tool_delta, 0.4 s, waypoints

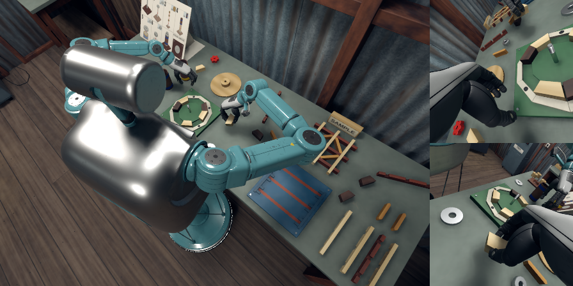R -30 866 560, -3 98 -19, -87 7 48, 23, tips 15 29 124, 21 67 126, 4 67 125. L -246 875 808, 0 100 -1, -98 0 18, 41, tips 15 -19 124, 22 -74 126, 4 -74 125. Base. Camera 967, -10 88 46, 99 12 0

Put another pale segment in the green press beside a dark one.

R484551493487499549485t501517494i500488497m500494498 L462496500500500448499t500500500i500500500m500500500 B500500500
